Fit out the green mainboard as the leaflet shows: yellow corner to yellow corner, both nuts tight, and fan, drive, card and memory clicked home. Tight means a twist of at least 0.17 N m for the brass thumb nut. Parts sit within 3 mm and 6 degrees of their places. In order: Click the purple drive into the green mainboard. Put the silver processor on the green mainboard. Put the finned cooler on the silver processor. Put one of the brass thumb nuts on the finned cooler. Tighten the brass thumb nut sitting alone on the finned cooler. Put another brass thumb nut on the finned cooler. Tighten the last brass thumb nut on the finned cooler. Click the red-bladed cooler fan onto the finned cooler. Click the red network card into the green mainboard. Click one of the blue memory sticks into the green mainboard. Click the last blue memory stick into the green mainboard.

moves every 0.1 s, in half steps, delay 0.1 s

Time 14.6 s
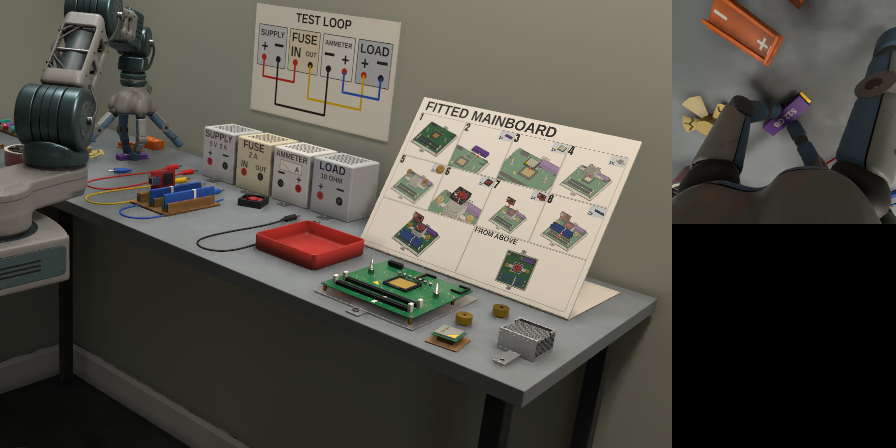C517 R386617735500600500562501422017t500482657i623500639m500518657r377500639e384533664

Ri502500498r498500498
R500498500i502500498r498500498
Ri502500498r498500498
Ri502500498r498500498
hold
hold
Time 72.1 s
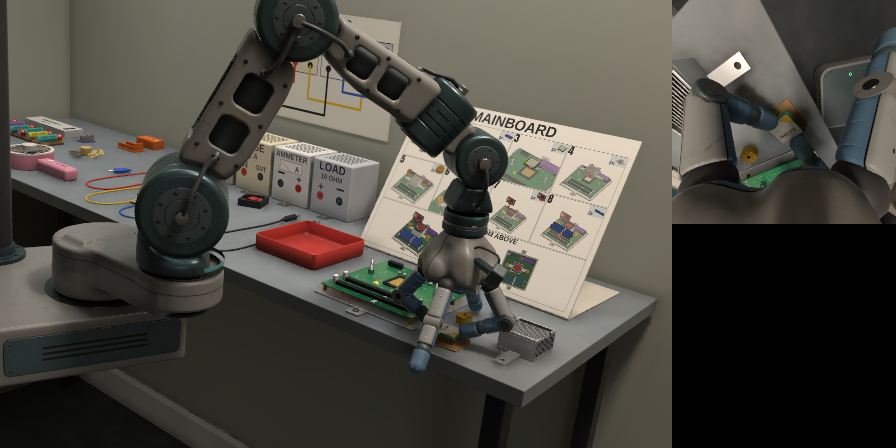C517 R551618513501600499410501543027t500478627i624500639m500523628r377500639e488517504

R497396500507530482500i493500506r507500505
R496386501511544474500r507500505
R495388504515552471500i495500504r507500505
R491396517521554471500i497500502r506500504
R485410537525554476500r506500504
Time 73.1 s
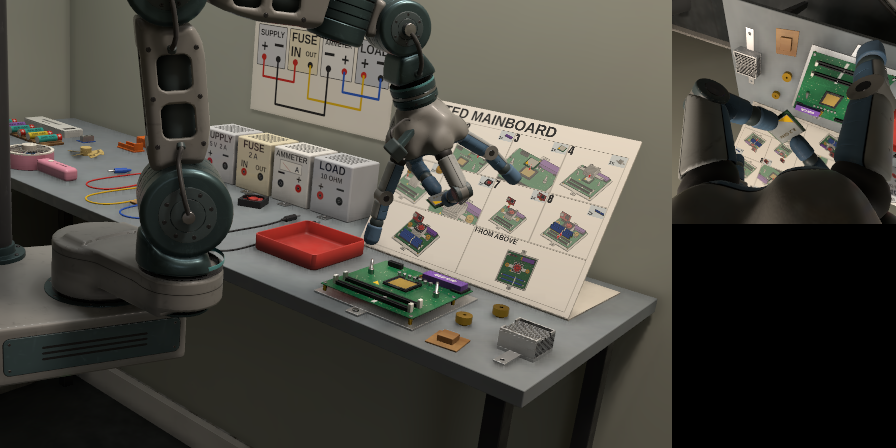C517 R545577532537592515477493597026t500478628i610500649m500523628r392500650e454511499

R474520591516554533500
R477546578508554537500
R483572563500554536500
R491596537494552535500i501500499e580502555
R496608518490550530500e581508554
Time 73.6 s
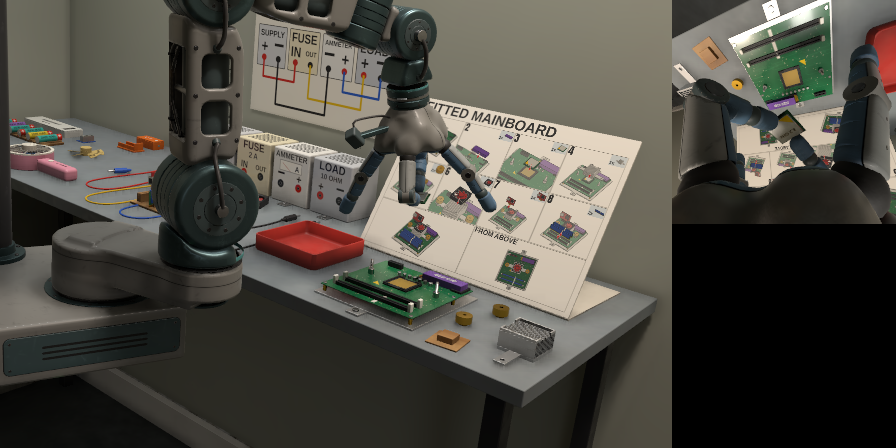C517 R538589553515599509530487595026t500478628i607500651m500523628r393500651e470510512

R501604504490540523500
R501588502492528516500i499500500
R500570500496516508500
R500554497
R500540500
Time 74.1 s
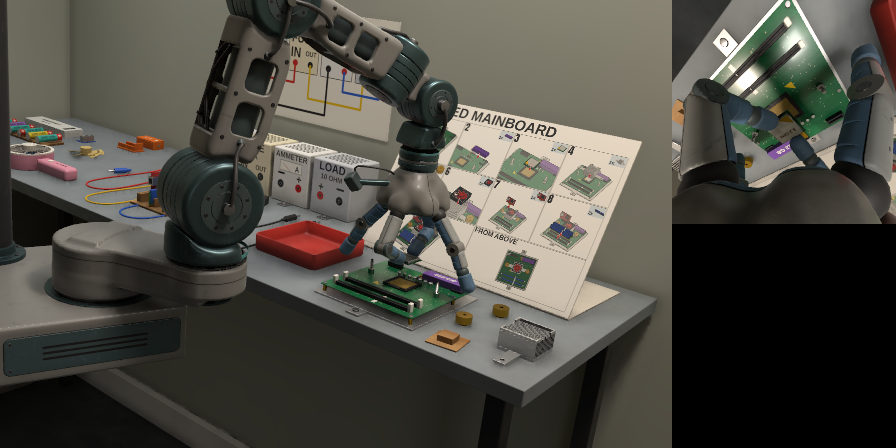C517 R538613554499600500556500583026t500478628i607500650m500523628r393500651e484513521

R499530498
R500516500
R500506500
hold
hold
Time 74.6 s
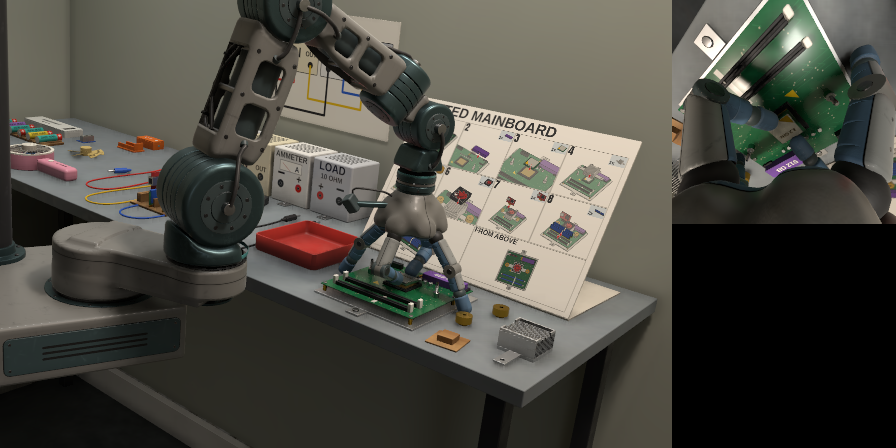C517 R538619554500600500556500583026t500478628i607500651m500523628r393500651e486514522

R500500500500498500500
R503500500
R503504500
R500506500
R500506500
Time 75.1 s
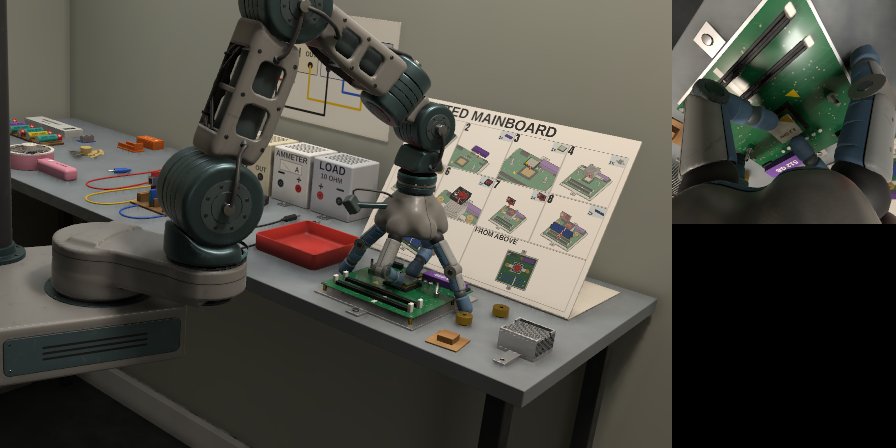C517 R538619554500600500555500584026t500478628i607500650m500523628r393500651e486514523

R500506500
R500506500
hold
R497506500
hold
R494506499
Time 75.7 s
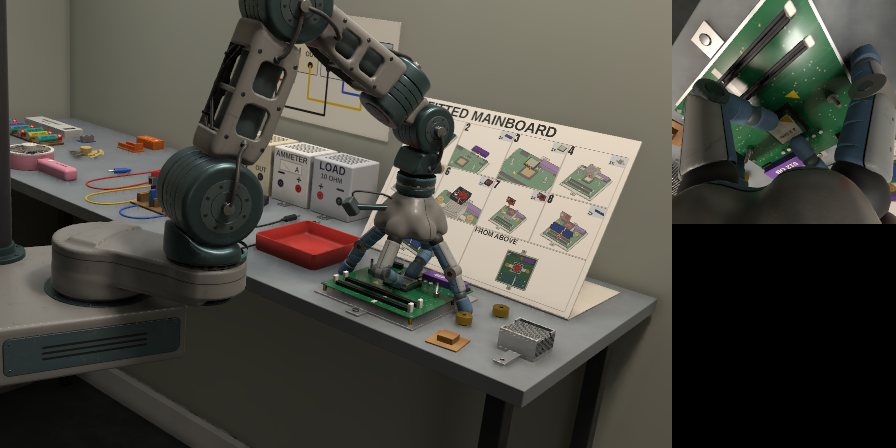C517 R538619554500600500555500584026t500478628i607500650m500523628r392500650e486514523

hold
R493506498
R493506498
R496506498
R499506498
hold
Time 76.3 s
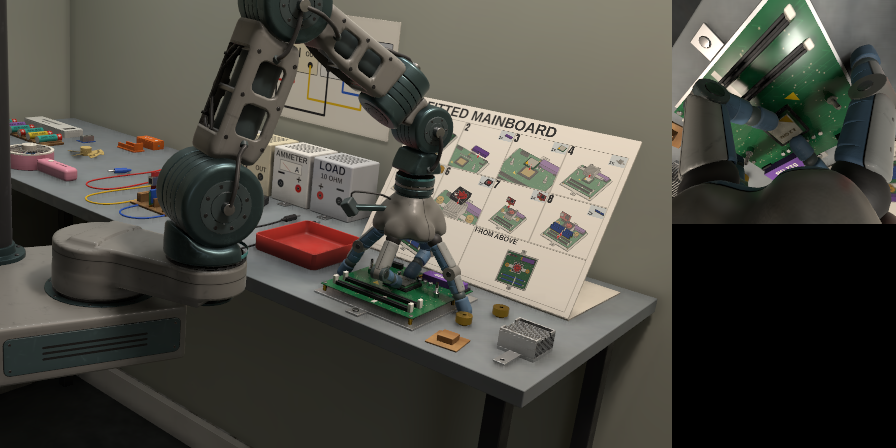C517 R538620554500600501555499583026t500478628i607500650m500523628r391500650e486514522

hold
R500502500t500501499m500497498r501500500
Rt500497500i504500498m500501499r495500497
R500502500t500493500i512500492m500506500r494500496
Rt500491500i511500493m500508500r489500493
Ri513500489r487500490
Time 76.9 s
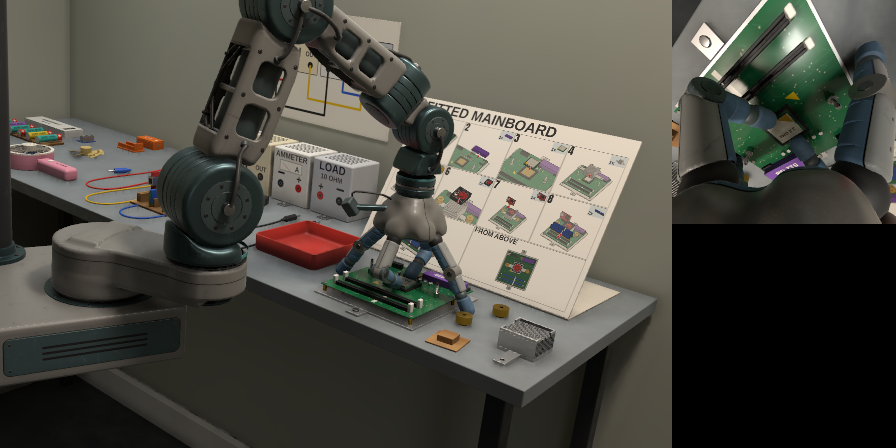C517 R538620554500600500555500583035t500472628i616500645m500527627r386500646e486514523

Rm500505500
R500494500r494500495
R500468500m500503501
R502438496m500501501
R511416484500506500500
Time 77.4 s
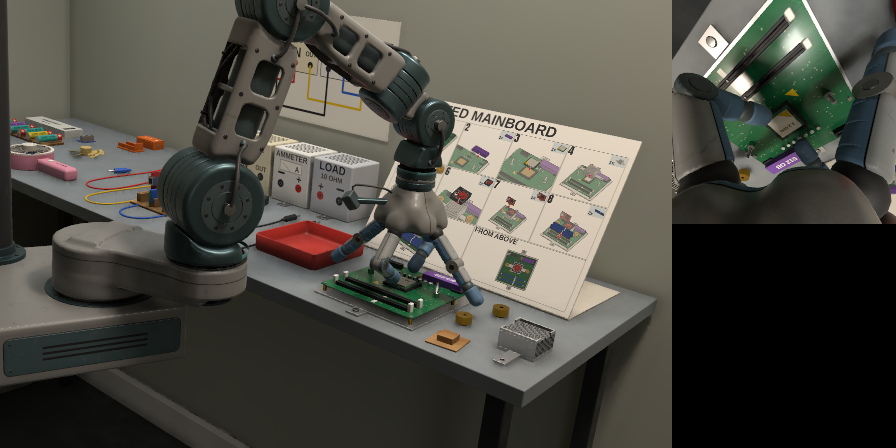C517 R538613553500600500555500584044t500469628i624500638m500532627r376500638e483513521

R524408472500514500500m500499500
R532416460500518500500
R534432456498518501500
R522462470498512501500
R510488490
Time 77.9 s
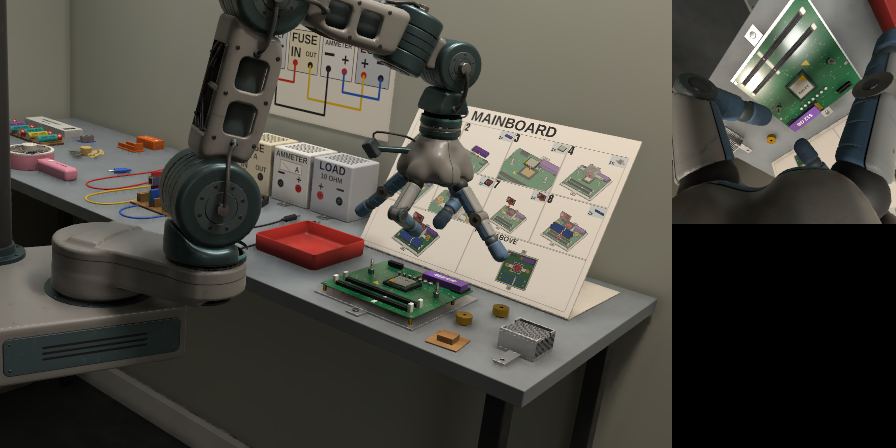C517 R544594545500600500565500576043t500469628i624500638m500531628r376500638e480512517

hold
hold
Rt500500501
Rt500494510i496500504m500506510r504500503
Rt500477524i486500510m500525525r513500510
Rt500458529i476500516m500548530r524500516
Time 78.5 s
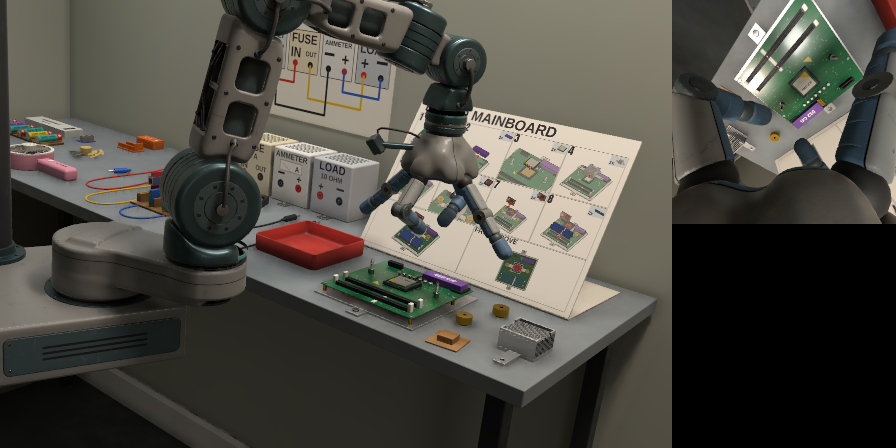C517 R545594545500600500565500576049t500466634i623500639m500533632r378500640e480512517

Rt500447519i473500516m500555521r526500516
Rt500462507r520500511
Rt500481500m500523500
Rt500492499
hold
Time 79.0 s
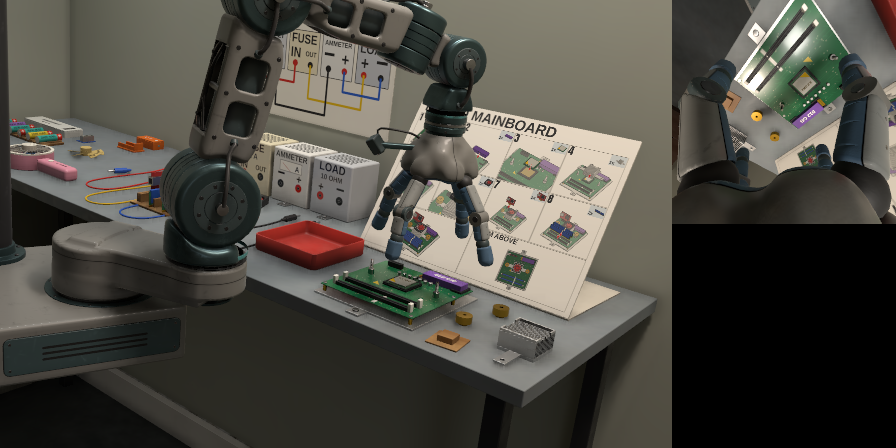C517 R545594545500600500565500576160t500410658i595500657m500592658r405500657e480512517

R500494500t500504499i493500500m500494499r507500500
R505472496t500512500i487500501m500488500r513500501
R510448490i488500500r512500500
R526450475t500511500i488500500m500489500r511500500
R544468462t500511499i489500499m500489499r510500499
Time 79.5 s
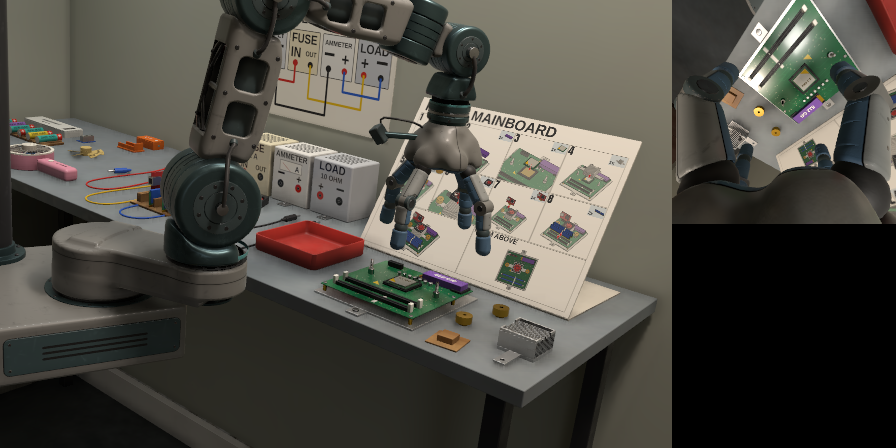C517 R546587543500600500565500576145t500418658i582500658m500583658r418500658e480512516

R555486453t500511500i489500500m500489500r511500500
R555492450t500511500i489500500m500489500r511500500
R555496450t500512500i488500500m500488500r511500500
R555500450t500511500i488500500m500489500r511500500
R556502452t500511500i488500500m500489500r511500500
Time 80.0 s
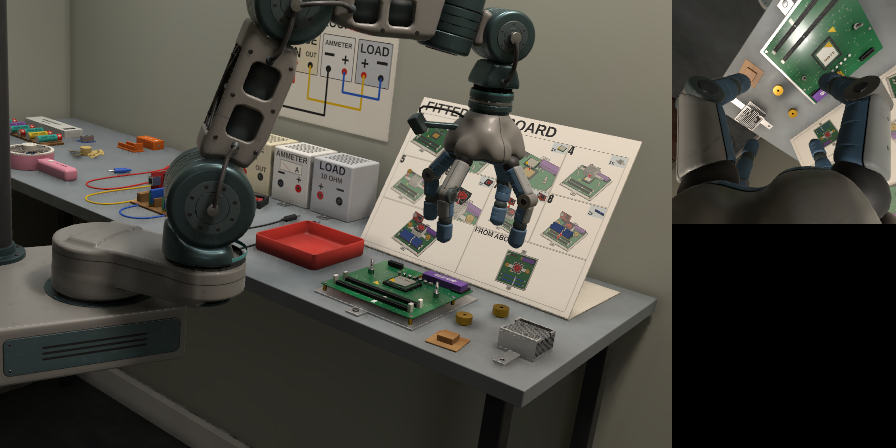C517 R562584529500600500565500576108t500438658i564500658m500565658r435500658e491515515

R555502450t500512500i488500500m500489500r511500500
R555502450t500512500i488500500m500488500r511500500e547528482
R554506451t500512500i488500500m500488500r512500500e548530481
R553514454t500505500i489500500m500488500r512500500e547532486
R550526459t500505500i495500500m500495500r505500500e543530490
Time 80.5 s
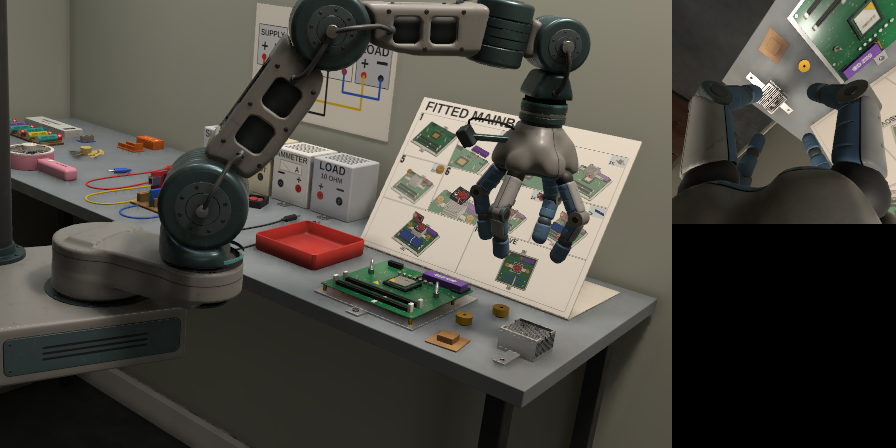C517 R575584517499600500565500576078t500453658i549500658m500550658r449500658e505523511

R533540474i496500500m500495500r506500500e527522492
R513544487t500505499i494500499m500494499r506500499e511510494
R502530496t500511497i483500496m500483496r517500496e500502497
Rt500500499i499500500m500499500r501500500e498498501
Rt500497501
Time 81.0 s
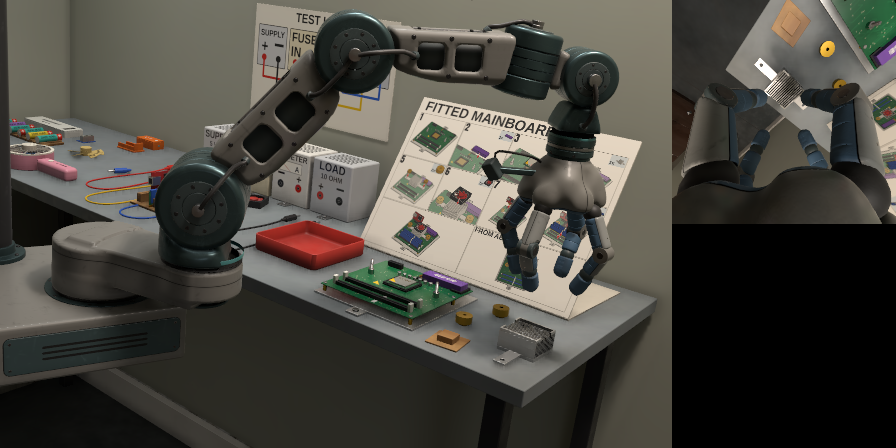C517 R581593513500600500565500576057t500462656i537500656m500538656r462500656e509526510

hold
hold
Rr499500500
R494514502
R484540502
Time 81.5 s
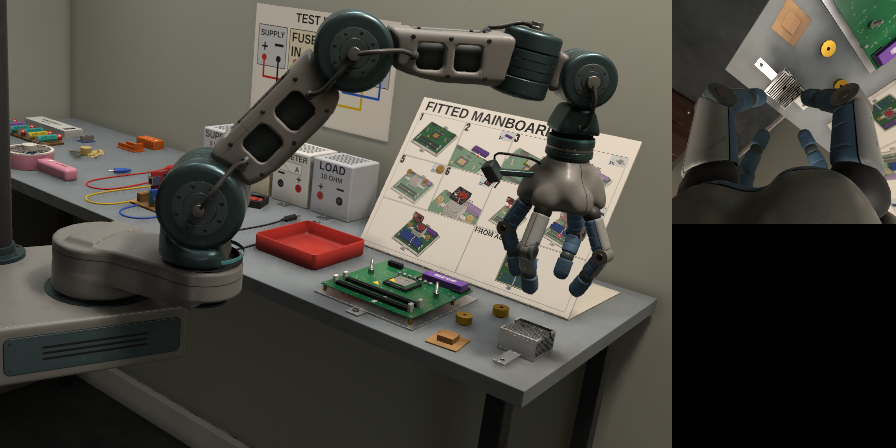C517 R581593513500600500565500576068t500456658i543500658m500543658r457500658e508525510

R480558500
R487564500500498500500
R496560501
R500550500
R500540500
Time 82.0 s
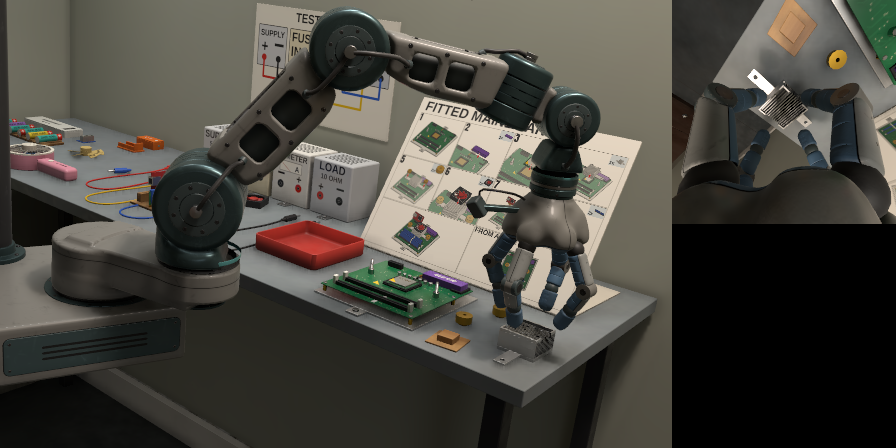C517 R578608513500600500565500576068t500456658i543500658m500543658r457500658e508526509

R500532500
R500522500
R499508498
hold
hold
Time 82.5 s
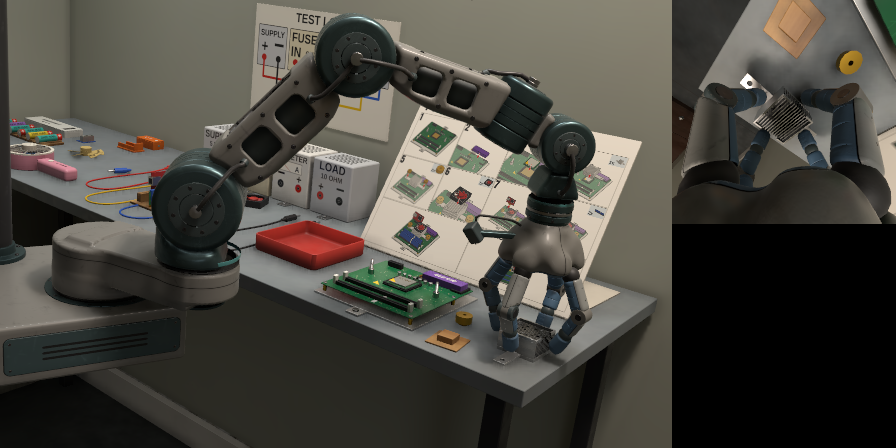C517 R578614513500600500565500576068t500456658i543500658m500543658r457500658e509527509

hold
R500502500t500506500i495500500m500494500r505500500
R502502499
R502502499502498499500t500506500i495500500r505500500
Rt500506500i495500500m500494500r505500500
R500498500500500500500t500506500i495500500m500494500r505500500
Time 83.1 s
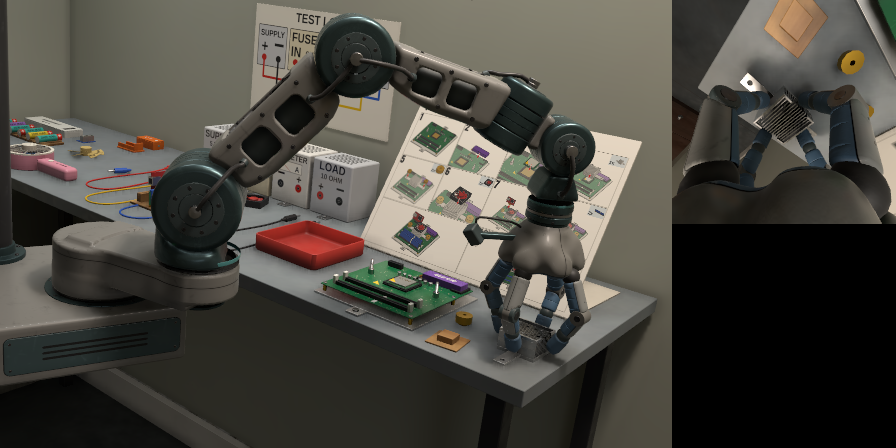C517 R578614512501600501564499577055t500463658i538500658m500537658r462500658e509527509

Rt500506500i495500500r505500500
Rt500500499i500500499m500499500r505500500
Rt500507497i491500497m500490496r508500497
R500496500t500513495i482500494m500481493r517500494
R498470501500502500500t500518493i475500490m500474489r523500490
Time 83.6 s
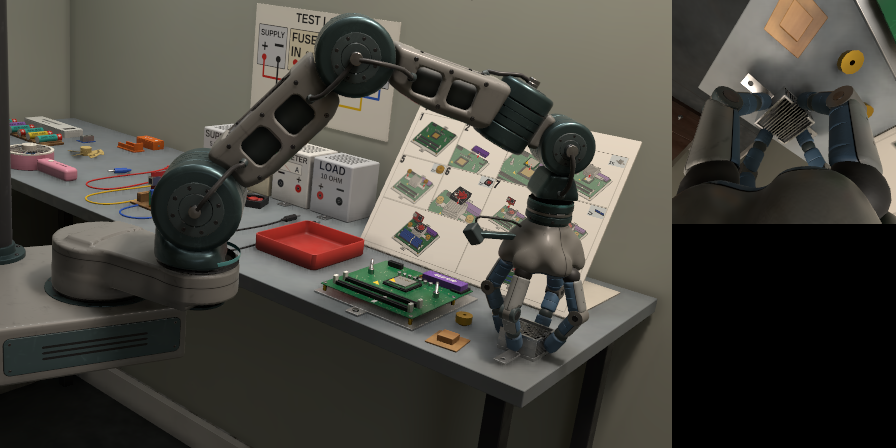C517 R578614513500600500564500577051t500465657i536500657m500535658r465500658e509527509

R498438501500506497500
R497408502501522489500
R490392507504542482500t500516494
R473396523509556478500
R454414542513560477500
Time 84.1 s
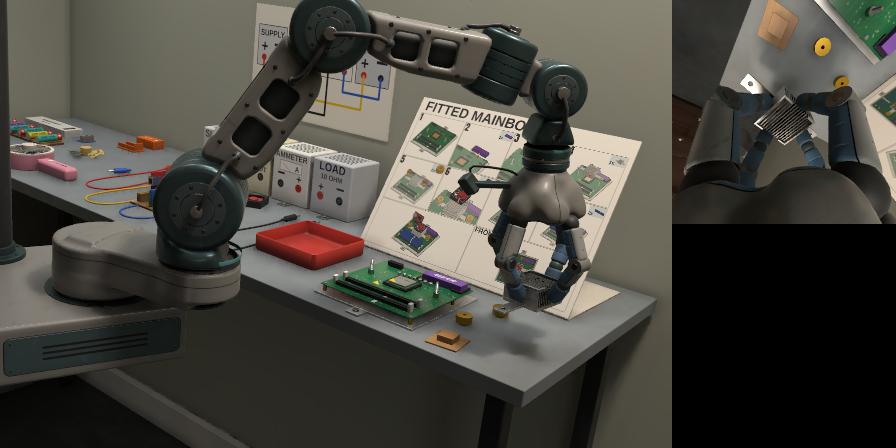C517 R576591515512599502582489556050t500466657i535500657m500535658r466500657e496518509

R441444558517562479500e399462497
R434470565522564486500
R433490567523566497500
R432498572522564509500
R432500572516564518500
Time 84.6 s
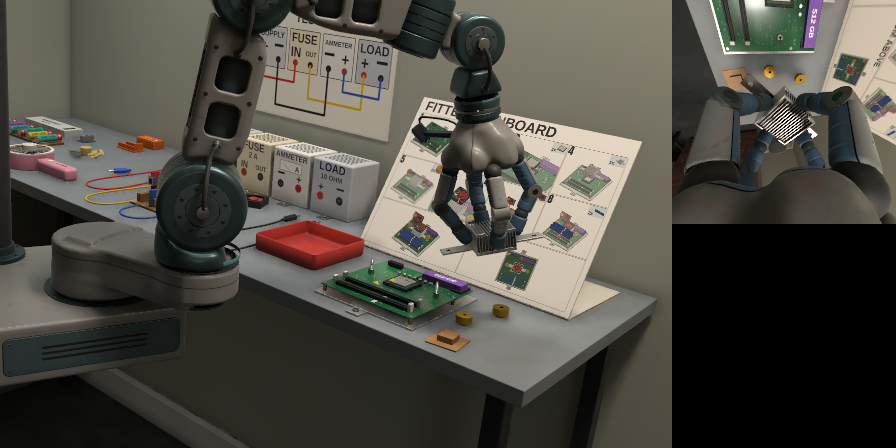C517 R559584532524597507597476499050t500466657i535500657m500535658r466500657e474511510

R431500571511564524500
R429508575506564528500
R428520578499562528500
R441542565495554524500
R458562547493542518500
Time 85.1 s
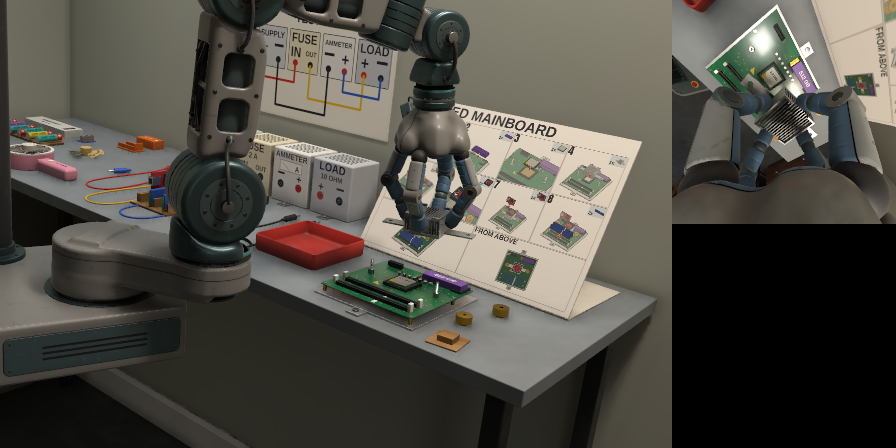C517 R540588551505600502584496446050t500466657i535500657m500535658r466500657e473510518

R477566523496524511500
R490558507499510506500
R498546501
R502534499
R502518499
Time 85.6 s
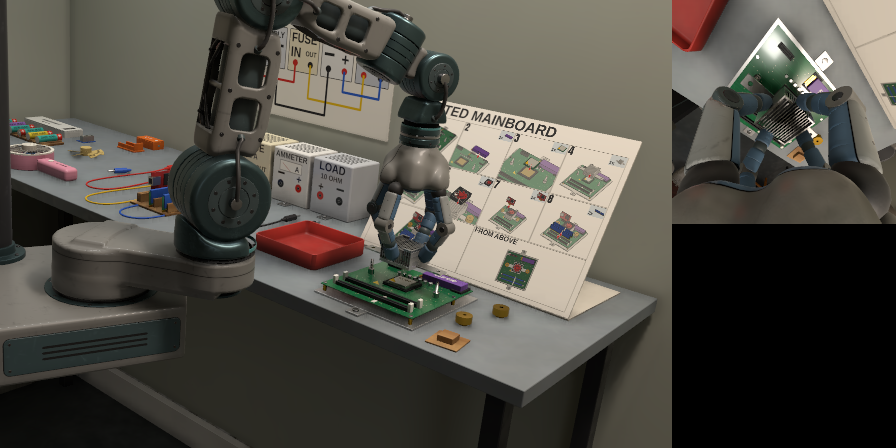C517 R537602554500600500577500436050t500466657i535500657m500535658r466500657e478511523

hold
hold
hold
hold
R500504500500498497500
R500510500
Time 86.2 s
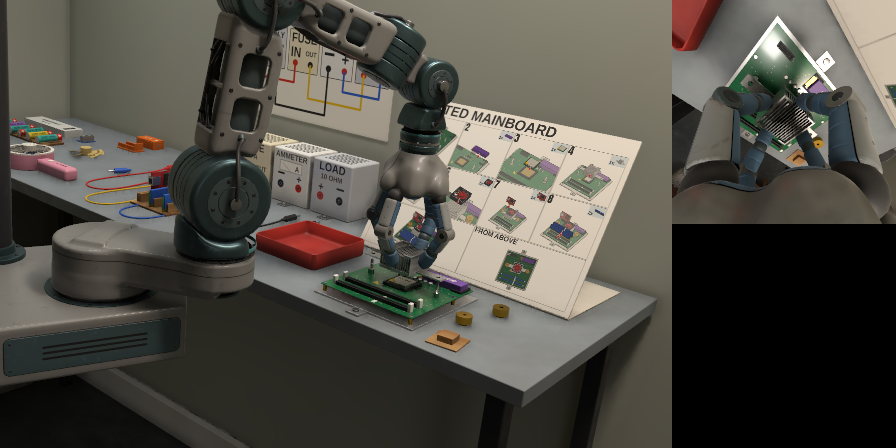C517 R537604554501600500578499437050t500466657i535500657m500535658r466500657e478511522

R500512500499500498500
R500512500
R498512501
R500512500
R500512500
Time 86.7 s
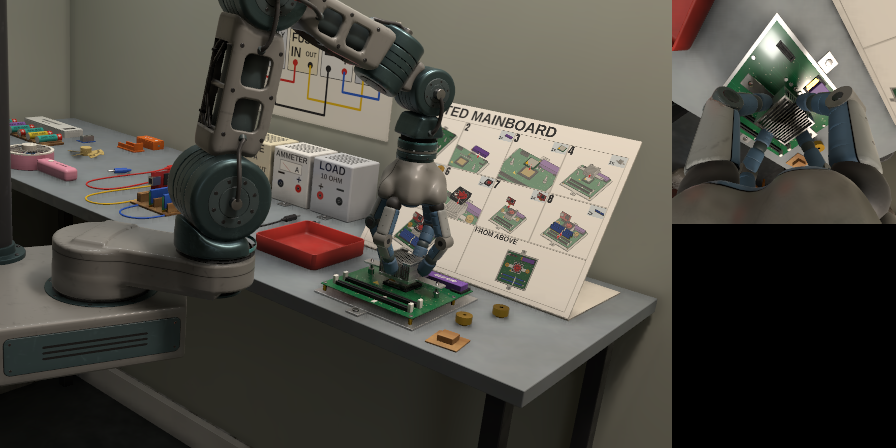C517 R537607554501600499578498437050t500466657i535500657m500535658r466500657e479511523

R500512500
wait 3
R500502500t500512496i482500493m501481492r517500493
Rt500504499i494500498m500493498r506500498
R500500500t500499500i501500500m500501500r499500500
Rt500497500i503500500m500503500r497500500
Rt500496500i504500500m500504500r496500500
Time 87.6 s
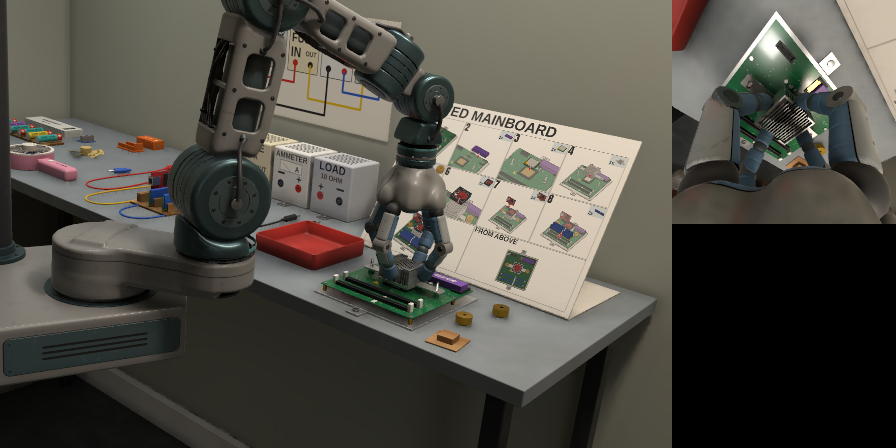C517 R537609554501600499578498437053t500464657i537500657m500536658r465500657e480511524

hold
Rm500503500r497500500
Rt500498500
hold
Rr499500500
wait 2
R500466500500498500500
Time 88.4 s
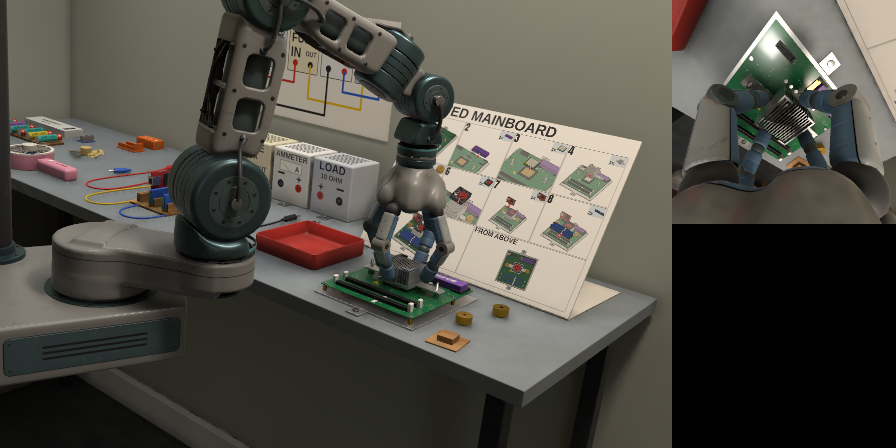C517 R537609554501600499578498437062t500460657i540500657m500541658r460500657e480511524

R502432499500492500500
R508406491500480500500e480498477
R520402477498466501500
R542418453500452503500
R563446434500444503500
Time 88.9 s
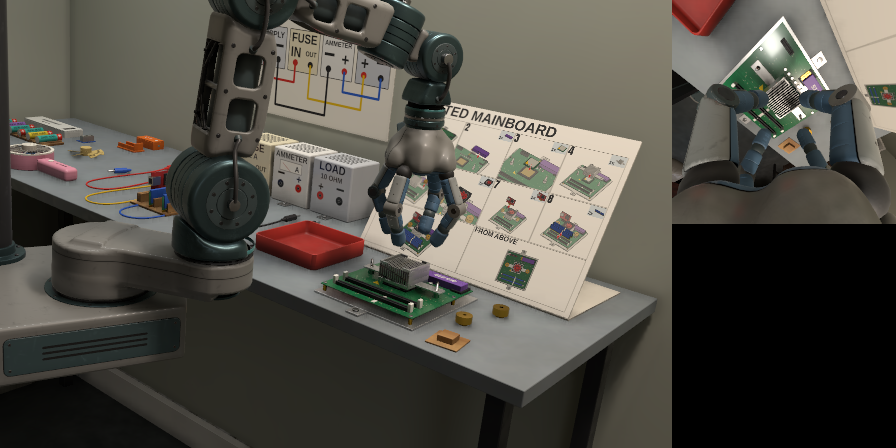C517 R540589550502600500588498452062t500460657i540500657m500541658r460500657e476511519

R579476419498442501500
R580500416500444500500
R567522426500452500500
R552540443500462500500
R530550470500472500500
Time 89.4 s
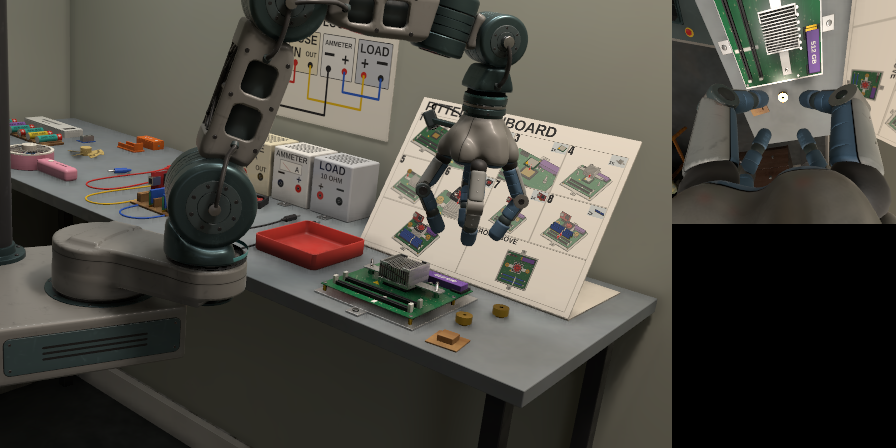C517 R559587531500600500600500498062t500460657i540500657m500541658r460500657e490515515

R511550489499482498500
R502530499
R498510501499498498500
hold
R500500500
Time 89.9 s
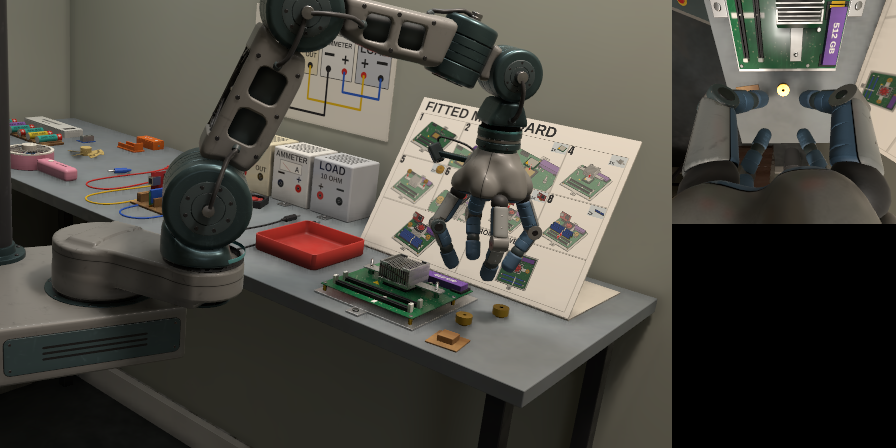C517 R561595529500600500600500510062t500460657i540500657m500541658r460500657e492516515

R498504501t500506500i494500500m500493500r506500500
R492526506t500503499i496500499m500495498r504500499
R486552511t500512496i482500494m500481493r518500494
R487564510t500504500i496500500m500495500r504500500
R495562504i498500501r502500501
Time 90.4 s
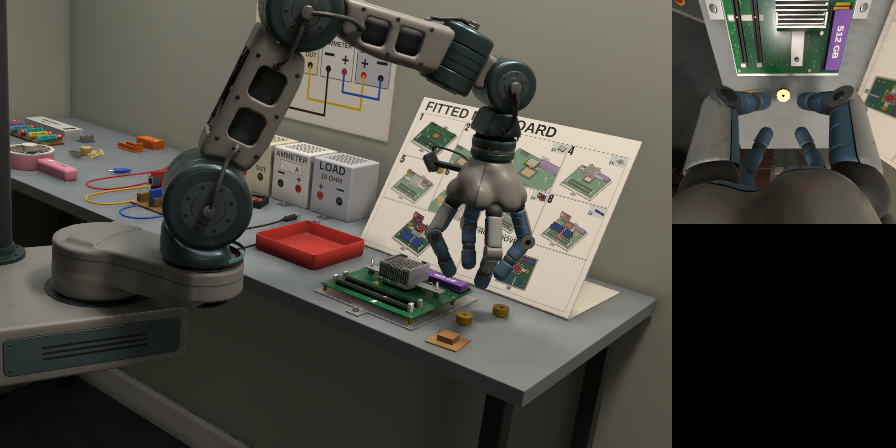C517 R559602530500600500600500510044t500467655i531500655m500530655r469500655e492516515

R497554500t500500502i502500503m500502503r498500503
R499546498t500503501i499500502m500499502r501500502
R500536500t500502500i498500500m500499500r502500500
R500528500t500512496i482500493m500482493r518500493
R500514500t500501500i498500500m500498500r502500500
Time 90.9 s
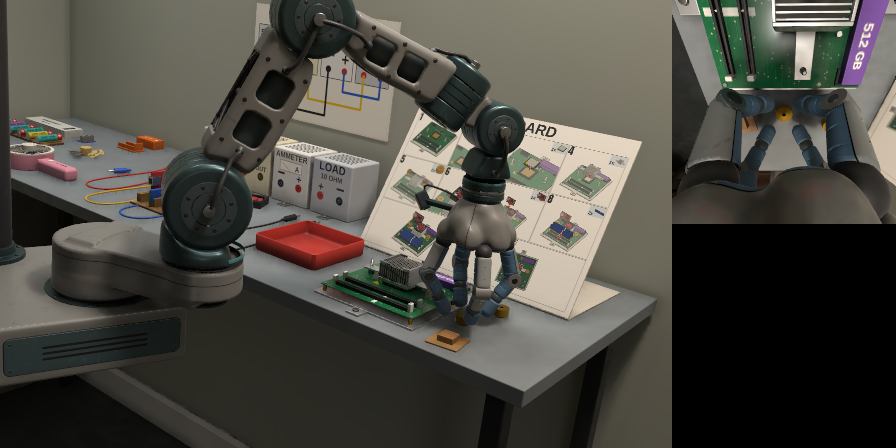C517 R559616530500600500600500510037t500472657i528500657m500528657r472500657e496518516

Rt500509497i485500494m500485494r515500494
Rt500496502i507500503m500507503r493500503
hold
Ri509500504m500510504r491500504
Rt500502501i499500502m500499502r501500502
